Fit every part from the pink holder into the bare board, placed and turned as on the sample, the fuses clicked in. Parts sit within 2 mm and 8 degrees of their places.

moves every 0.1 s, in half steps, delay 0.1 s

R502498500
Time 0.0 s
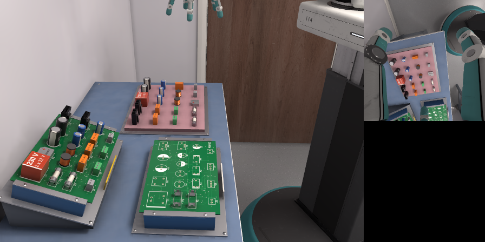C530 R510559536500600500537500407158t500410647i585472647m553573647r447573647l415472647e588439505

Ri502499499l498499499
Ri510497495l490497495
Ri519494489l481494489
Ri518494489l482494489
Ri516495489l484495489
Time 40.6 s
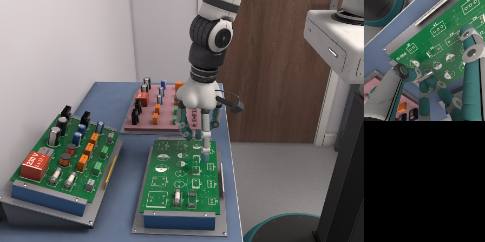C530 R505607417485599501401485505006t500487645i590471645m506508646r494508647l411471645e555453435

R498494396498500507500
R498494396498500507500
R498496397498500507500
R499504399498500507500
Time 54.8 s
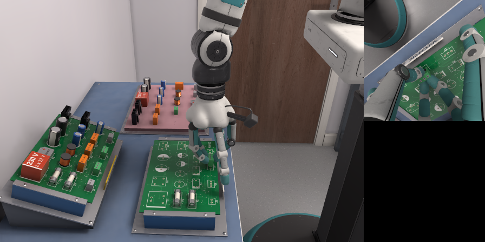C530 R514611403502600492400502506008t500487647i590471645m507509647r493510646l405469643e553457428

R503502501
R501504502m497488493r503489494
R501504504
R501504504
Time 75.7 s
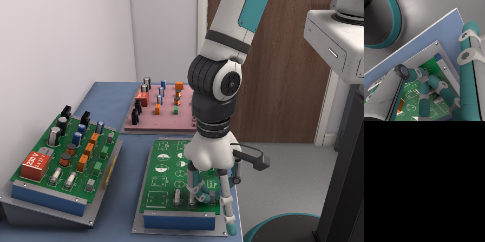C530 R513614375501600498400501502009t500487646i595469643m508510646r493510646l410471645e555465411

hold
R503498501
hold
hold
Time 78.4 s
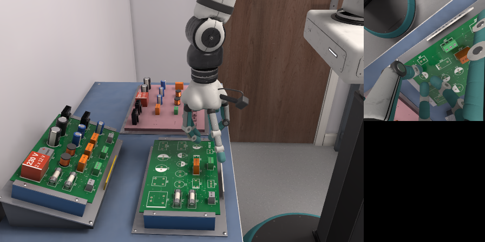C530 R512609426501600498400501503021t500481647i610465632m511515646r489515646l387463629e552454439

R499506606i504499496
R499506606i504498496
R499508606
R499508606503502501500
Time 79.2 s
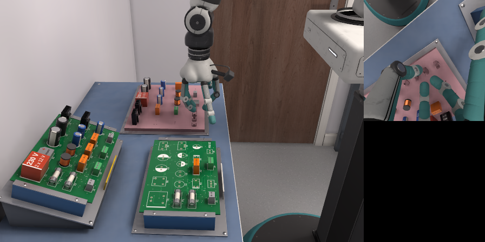C530 R510612472501600499400501504021t500481647i612464630m511515646r489515646l387463629e549456466

R499508606
R498506604503502501500
R498506604
R500508599
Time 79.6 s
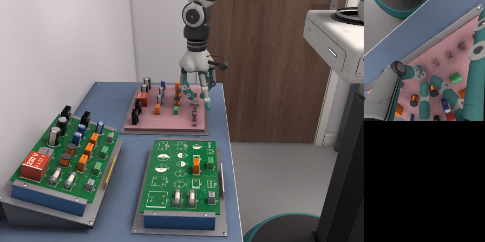C530 R509614495500600499400500505021t500481647i611464631m511515646r489515646l387463629e549459479

R500506582
R500504560
R500500532
R502498510
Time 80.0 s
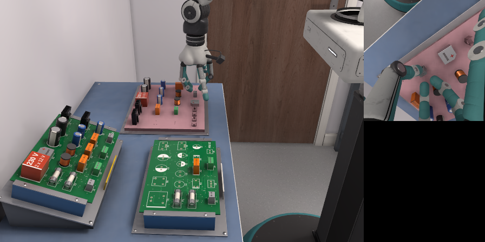C530 R509616508500600499400500505021t500481647i611464631m511515646r489515646l387463629e550462486

hold
hold
hold
hold
hold
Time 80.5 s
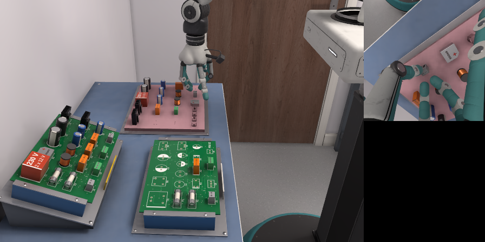C530 R509615508500600500400500505021t500481647i611464631m511515646r489515646l387463629e550462486

R503500497
hold
hold
hold
R502508499
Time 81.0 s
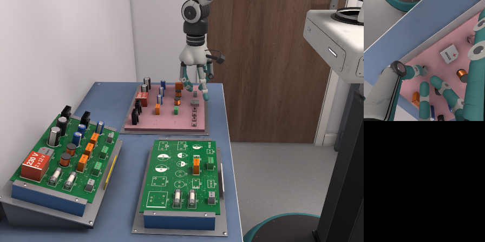C530 R509616508500600500400500505021t500481647i611464631m511515646r489515646l387463629e550462486

R502518499
R502522499
R501518502
R503510501
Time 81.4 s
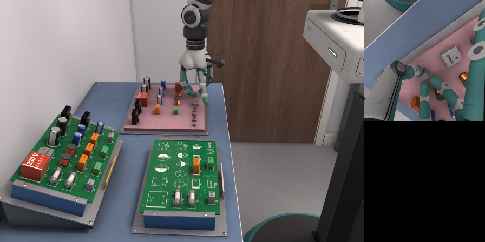C530 R509620508500600500400500505021t500481647i611464631m511515646r489515646l387463629e548465488

hold
R502498499
Rt500502500m499499500r501499500
Rt500505500m497497500r503496500
Rt500505500
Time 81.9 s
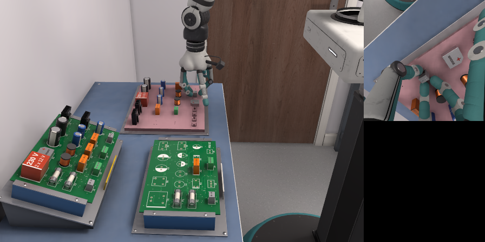C530 R509620508500600500400500505019t500482647i611464631m511514646r490515646l387463629e547465488

Rt500505500m497496500r503496500
Rt500505500m497496500r503496500
Rt500501499m500499499r500499499
Rt500506496i501500499m497496497r503495497l502501502
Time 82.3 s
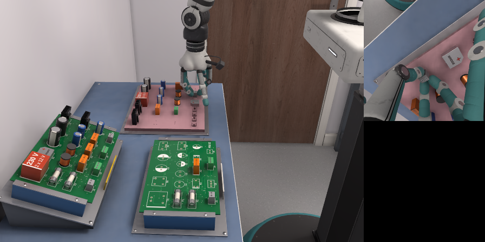C530 R509620508500600500400500505012t500487648i611464631m508512647r492511648l387463629e547465488

Rt500511493i498501502m495492494r505492494l506502505
Rt500515491i494502505m493490493r507490493
Rt500514492i493502506r507490493l506502505
Ri493502506l506502505
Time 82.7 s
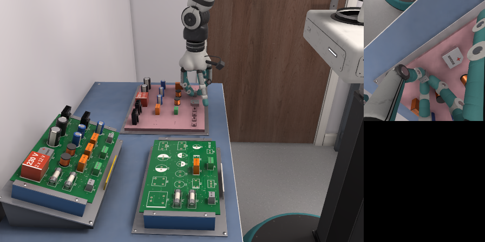C530 R509620508500600500400500505009t500488646i607465634m507511646r493511646l392465633e547465488

Ri494502505l506502505
Rl506502504
R502496499l506502504
R502478495r506489493l506502504
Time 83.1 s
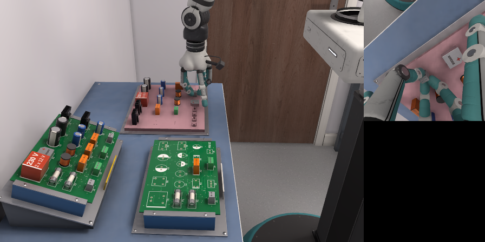C530 R509620508500600500400500505009t500488646i600468640m507511646r493511646l399467639e547465488

R503460486l507502504
R506454455l507502504
R506458422
R507472398m495490494l504502502
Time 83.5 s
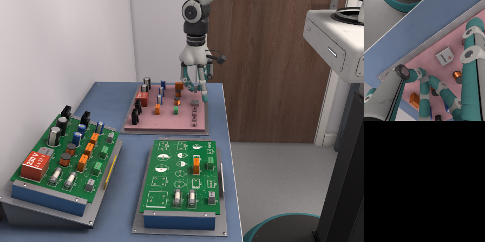C530 R510613501500600500400500505009t500488646i599468641m507511646r493511646l407469643e551458480

R509488391
R508496389
R508498389
R508498389
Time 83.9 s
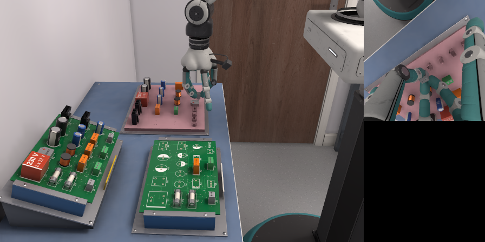C530 R511610477500600500400500505009t500488646i599468641m507511646r493511646l410471645e551454466

R511498391
R509498391
R508498389498498501500
R508498389
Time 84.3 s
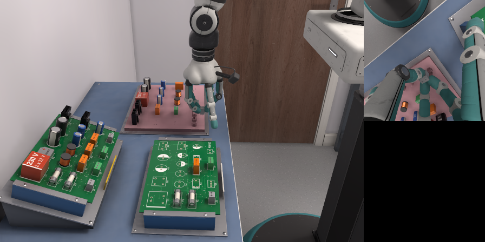C530 R513610456500600501400500505009t500488646i599468641m507511646r493511646l410471645e551453456

R509498391
R509498391497500499500
R508500396
R505506414
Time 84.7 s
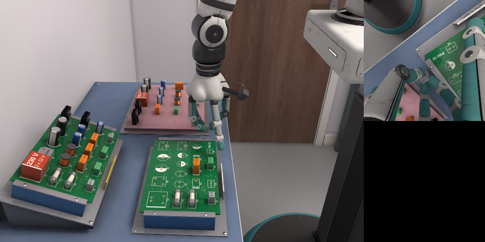C530 R515610429500600501400500504009t500488646i599468641m507511646r493511646l410471645e553454438

R504510438
R503506469
hold
hold
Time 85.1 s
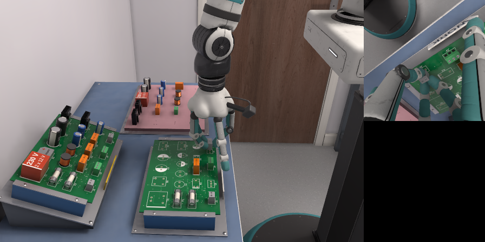C530 R515612418501600500400501504009t500488646i599468641m507511646r493511646l410471645e553455433

Rr505489493l501500500
hold
hold
hold
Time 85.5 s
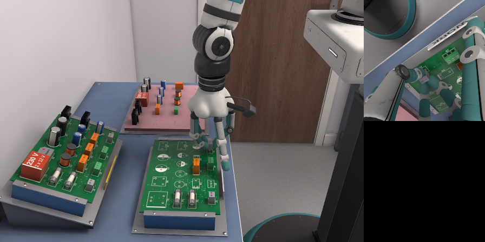C530 R515612418501600500400501504009t500488646i599468641m507511646r493510646l411471645e553455433

R501498504
hold
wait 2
R503500501500498500500
R503502501498496501500
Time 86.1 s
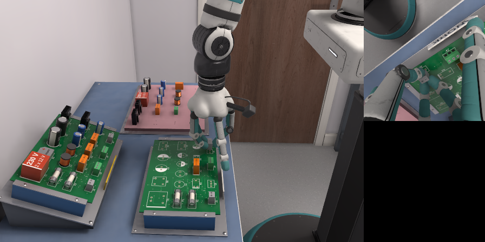C530 R515612418501600500400501504009t500488646i599468641m507511646r493510646l411471645e552455433

R503502501
R503502503
R503504503
R503504501
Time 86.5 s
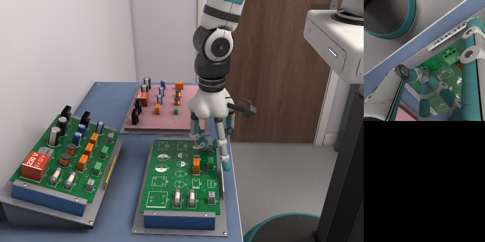C530 R515612418500600499400500502009t500488646i599468641m507511646r493510646l411471645e552456433

R501504502
R501504502
hold
hold
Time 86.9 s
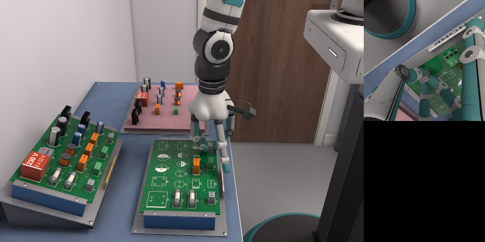C530 R515614418500600499400500502009t500488646i599468641m507511646r493510646l411471645e551457433

hold
R503500501t500507496i501500500m498495497r502494497
R503502501t500501500m500499500r500499500
Rt500499500m500501500r500501500
Rm501501500r500501500
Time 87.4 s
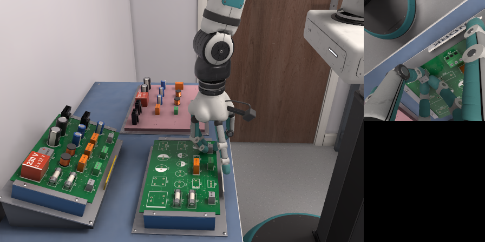C530 R515614418500600499400500502012t500486647i599468640m508512646r493512646l411471645e551457432

Rt500499499i499500501r499501499
Ri500500501m501501499
R501498502t500496500m503503500r497503500
R501496504t500496500m502503500
R501494504i502499498l496499498
